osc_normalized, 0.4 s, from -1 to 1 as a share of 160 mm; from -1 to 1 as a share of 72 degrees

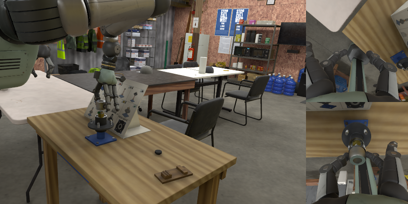R 450 -77 167, -21 4 -98, -23 -97 1, 35, tips 0 -27 144, 23 83 144, 0 26 146, -23 80 144. L 453 321 235, -1 0 -100, 41 -91 0, 47, tips 0 33 145, 23 -102 129, 0 -32 147, -23 -102 129. Base. Camera -287 -749 459, 84 48 -27, 51 -86 6

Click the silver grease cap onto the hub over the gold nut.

[-0.002, -0.004, -0.200, 0.000, 0.000, 0.000, 0.68, 0.000, 0.000, 0.000, 0.000, 0.000, 0.000, 0.000, 0.000, 0.000, 0.000, 0.000, 0.000, 0.000, 0.000, 0.000, 0.000, 0.000, 0.000, 0.24, 0.000, 0.000, 0.000, 0.000, 0.000, 0.000, 0.000, 0.000, 0.000, 0.000, 0.000, 0.000, 0.000, 0.000, 0.000]
